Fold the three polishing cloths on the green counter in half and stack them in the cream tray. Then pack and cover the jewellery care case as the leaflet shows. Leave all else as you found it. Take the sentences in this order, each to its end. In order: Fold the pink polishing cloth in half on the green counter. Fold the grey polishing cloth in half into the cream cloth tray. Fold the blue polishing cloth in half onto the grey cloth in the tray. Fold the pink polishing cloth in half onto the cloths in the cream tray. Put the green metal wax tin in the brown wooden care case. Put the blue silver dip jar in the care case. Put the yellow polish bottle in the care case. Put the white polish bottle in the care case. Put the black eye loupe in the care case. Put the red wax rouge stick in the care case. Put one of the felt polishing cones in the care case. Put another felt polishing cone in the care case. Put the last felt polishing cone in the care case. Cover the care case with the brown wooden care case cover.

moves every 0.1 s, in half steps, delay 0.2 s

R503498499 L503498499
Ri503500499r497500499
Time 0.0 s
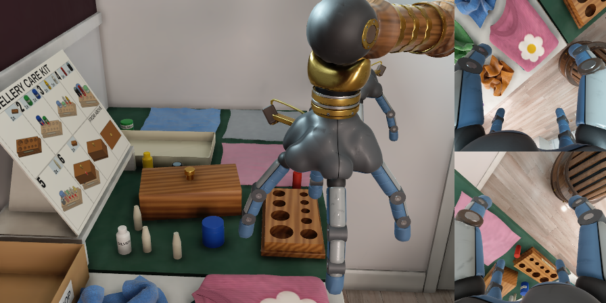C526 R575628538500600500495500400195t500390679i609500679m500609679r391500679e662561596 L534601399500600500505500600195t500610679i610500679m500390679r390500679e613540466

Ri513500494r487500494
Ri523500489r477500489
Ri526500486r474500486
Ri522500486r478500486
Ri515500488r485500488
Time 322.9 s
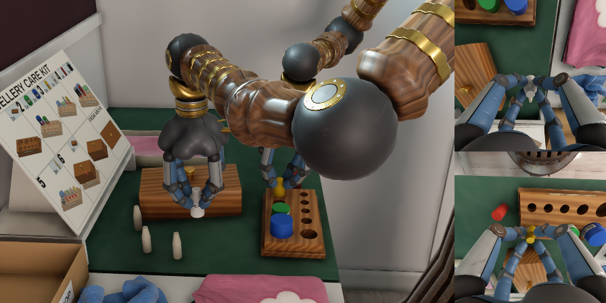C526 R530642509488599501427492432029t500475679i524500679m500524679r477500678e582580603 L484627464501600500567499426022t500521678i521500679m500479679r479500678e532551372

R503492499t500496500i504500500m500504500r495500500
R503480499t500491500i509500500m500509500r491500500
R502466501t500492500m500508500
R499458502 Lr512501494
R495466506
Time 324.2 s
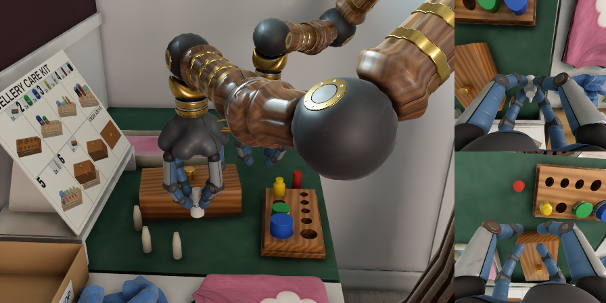C526 R518632519492600501428495430047t500467679i533500679m500533679r467500678e577575607 L484627464501600500567499426022t500522678i521500679m500479679r479501679e532551372

R446500531499496497500 L514498507
R445500532501494498500 L524498515
R443500531501494498500 L535498523
R442502529499496497500 L543500529
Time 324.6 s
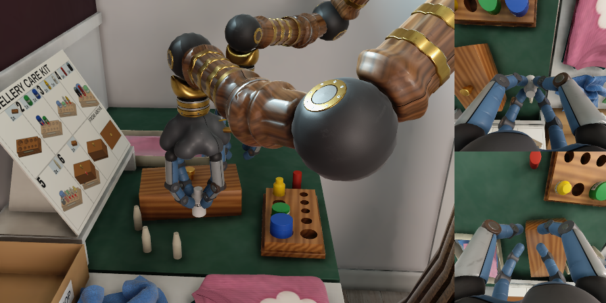C526 R503632528496600500431497428047t500467679i533500679m500533679r467500678e572571609 L485627465501600500567499426022t500522678i521500679m500479679r479501679e532551372

R442504526499496497500 L546502533
R442504526501496498500 L548502534499500502500
R442504524501496498500 L549500532
R446506522 L549500532e497510519
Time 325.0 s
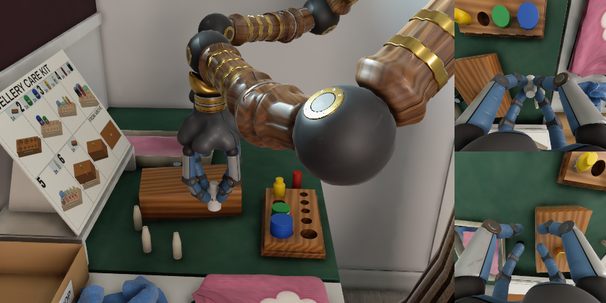C526 R490632535499600499434499425047t500467679i533500679m500533679r467500678e565566609 L493628471501600500567499426022t500522678i521500679m500479679r479501679e533554375

R447506520500498500500 L548502534e496510521
R449512516 L548502534e500514522
R451518513 L548502534e500516522
R459526510 L550502535e499516524
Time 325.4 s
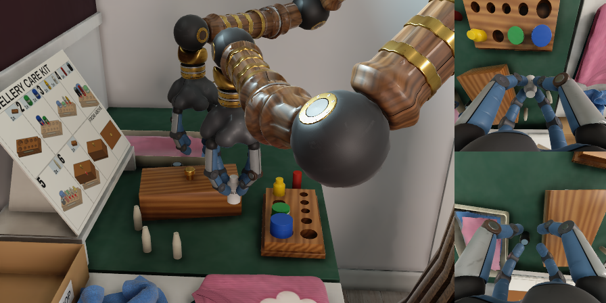C526 R479634540501600500435500424047t500467679i533500679m500533679r467500678e557562607 L502628478500600499567500426022t500522678i521500679m500479679r479501679e533557379

R467530508501500503500 L550502535
R477524506 L551502537
R487514503 L553504541
L552504538
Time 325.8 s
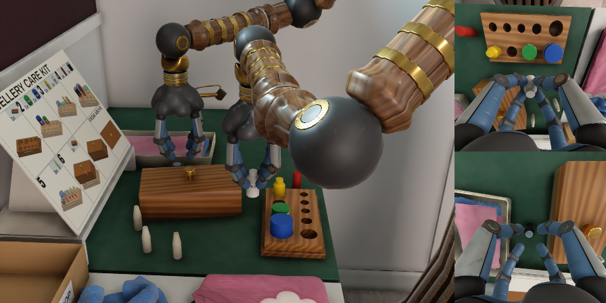C526 R468639542501600500436500423047t500467679i533500679m500533679r467500678e552561603 L513629485500600500567500426022t500522678i521500679m500479679r479501679e533561384

L546506533
L536512526
R501498498 L526520516
L518534509
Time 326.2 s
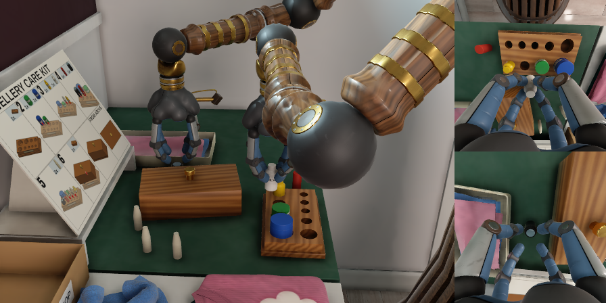C526 R466642543500600500436500423047t500467679i533500679m500533679r467500678e551561602 L525630495500600499567500426022t500522678i521500679m500479679r479501679e533565392

L513542505e508508502
L506534501502500501500
L503520499t500490495i484501492m500513494r513501494
L504508497t500489494i483501491m500514493r514501493
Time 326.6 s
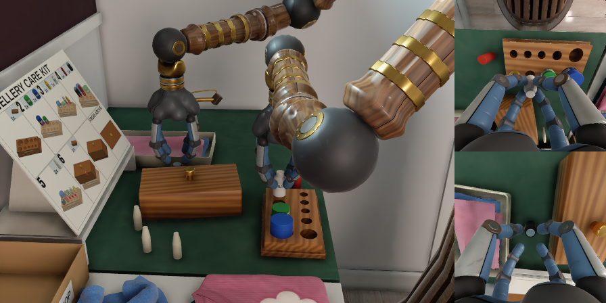C526 R465642543500600500436500423047t500467679i533500679m500533679r467500678e551561602 L529637498500600499567499426022t500522678i521500679m500479679r479501679e535568394

hold
hold
L501500498
L500502500
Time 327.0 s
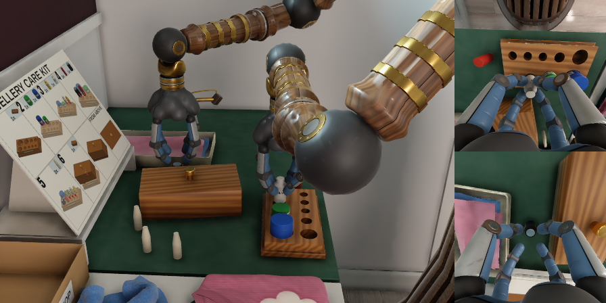C526 R465642543500600500436500423047t500467679i533500679m500533679r467500678e551561602 L529640498500600500567500426022t500521678i521501679m500480679r479501679e536569394

L500504500
L501506498
L502506496
L502506496
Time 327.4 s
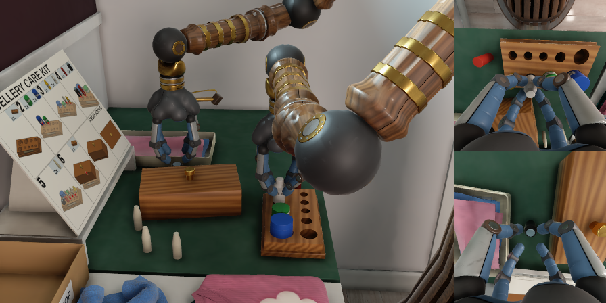C526 R465642543500600500436500423047t500467679i533500679m500533679r467500678e551561602 L529641498500600500567500426022t500521678i521501679m500480679r479501679e536569394

L503506499
L503508499
L503508499
L501506498
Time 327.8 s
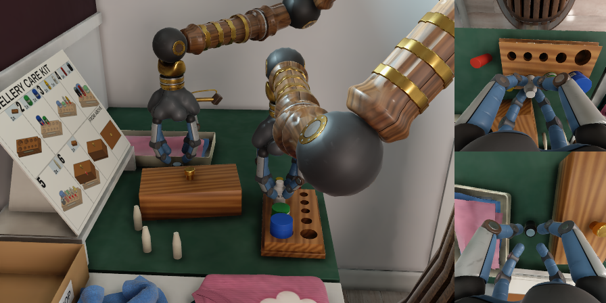C526 R465642543500600500436500423047t500467679i533500679m500533679r467500678e551561602 L529643498500600500567500426022t500521678i521501679m500480679r479501679e537569394

L501506498
L503506499
L503506499
L503506499
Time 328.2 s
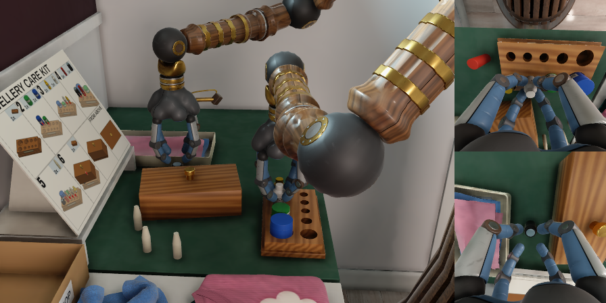C526 R465642543500600500436500423047t500467679i533500679m500533679r467500678e551561602 L528645498500600500567500426022t500521678i521501679m500480679r479501679e537570394

L501506498
L501506498
L501506498
L502504496
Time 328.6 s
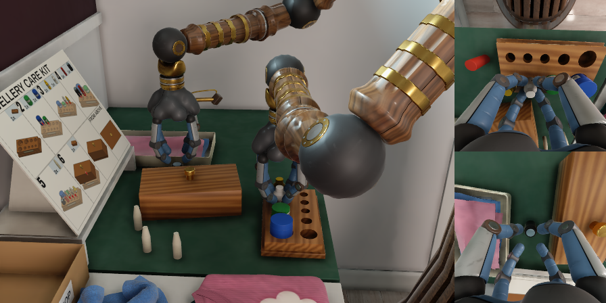C526 R465642543500600500436500423047t500467679i533500679m500533679r467500678e551561602 L529646498500600500567500426022t500521678i521501679m500480679r479501679e538570394

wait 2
L503500499
Lt500492496i487501493m501510495r511500494
Lt500497499i496500498m500504498r504500498
Lt500501500i501500500m500499500r499500500
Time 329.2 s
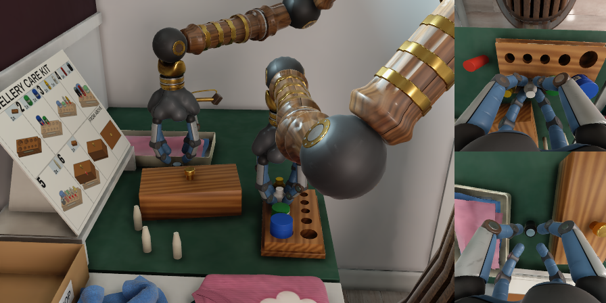C526 R465642543500600500436500423047t500467679i533500679m500533679r467500678e551561602 L529647498500600500567500426023t500522679i521500679m500479679r478501679e538571394

Lt500501500i501500500m500499500r499500500
Lt500502500i502500500m500498500r498500500
Lt500502500i502500500m500498500r498500500
Lt500505500i507500500m500494500r495500500
Li505500500
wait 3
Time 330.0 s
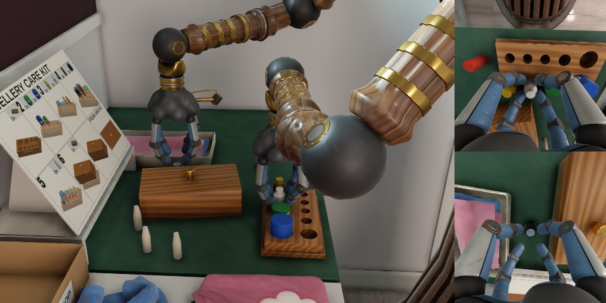C526 R465642543500600500436500423047t500467679i533500679m500533679r467500678e551561602 L529647498500600500567500426032t500526679i526500679m500475679r474501679e538571394

hold
L501492498
L501484498
L501474498
L503464499
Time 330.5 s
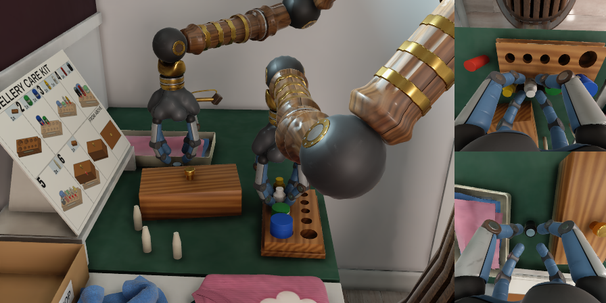C526 R465642543500600500436500423047t500467679i533500679m500533679r467500678e551561602 L529646498500600500567500426037t500528679i528500679m500472679r472501679e538571394

R503500499 L503460499
R503502499 L503464499
R501504498 L504474505e486490506
R501506498 L508484511
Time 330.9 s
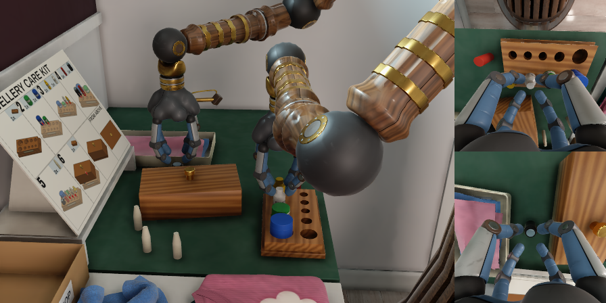C526 R465642543500600500436500423047t500467679i533500679m500533679r467500678e551561602 L529639498500600500567500426037t500528679i528500679m500472679r472501679e537569394

R503508499 L513490523
R503510499 L519492532
R503510499e494496495 L525494542
R502510496 L526494545
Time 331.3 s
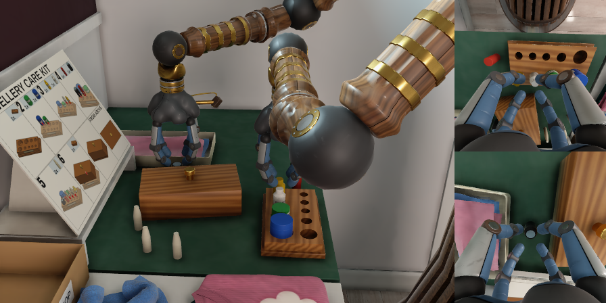C526 R465644543500600500436500423047t500467679i533500679m500533679r467500678e551562602 L530636502500600500567500426037t500528679i528500679m500472679r472501679e534568397

R501510498 L526496545
R502510496 L524498541
R502510496 L522504536
R504510497 L519508532
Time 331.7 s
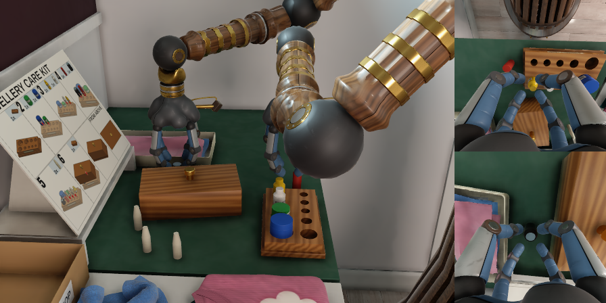C526 R465647543500600500436500423047t500467679i533500679m500533679r467500678e551562601 L536635512500600500567500426037t500528679i528500679m500472679r472501679e534570407

R503510499 L519512532
R501510498 L519516532
R501510498 L518518530e499504529
R501508498 L515518523
